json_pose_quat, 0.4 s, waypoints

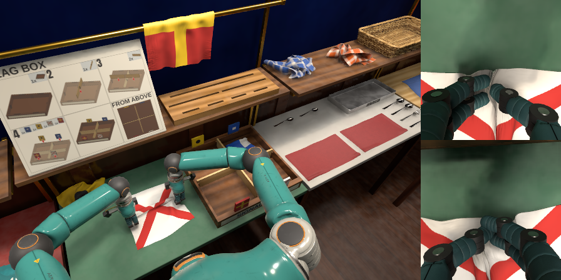R 526 -110 798, -1 1 -100, -100 1 1, 0, tips 0 -5 145, 12 -3 145, -12 5 147. L 522 92 798, 2 -1 -100, 100 -1 2, 0, tips 0 7 146, 12 -8 147, -12 -8 147. Base. Camera -80 83 1795, 61 -35 -71, -48 -88 2
{"right": {"position": [0.526, -0.110, 0.798], "rotation": [0.002, -0.703, 0.711, 0.007], "gripper": 0.000, "thumb": [0.000, -0.005, 0.145], "index": [0.012, -0.003, 0.145], "middle": [-0.012, 0.005, 0.147]}, "left": {"position": [0.522, 0.092, 0.798], "rotation": [0.008, 0.711, 0.703, 0.003], "gripper": 0.000, "thumb": [0.000, 0.007, 0.146], "index": [0.012, -0.008, 0.147], "middle": [-0.012, -0.008, 0.147]}, "base": [0.000, 0.000, 0.000]}

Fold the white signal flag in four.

{"right": {"position": [0.526, -0.110, 0.802], "rotation": [0.006, -0.703, 0.711, 0.002], "thumb": [0.000, 0.021, 0.128], "index": [0.012, -0.022, 0.134], "middle": [-0.012, -0.019, 0.134]}, "left": {"position": [0.522, 0.093, 0.795], "rotation": [0.007, 0.711, 0.703, 0.003], "thumb": [0.000, -0.023, 0.127], "index": [0.012, 0.014, 0.135], "middle": [-0.012, 0.016, 0.134]}}
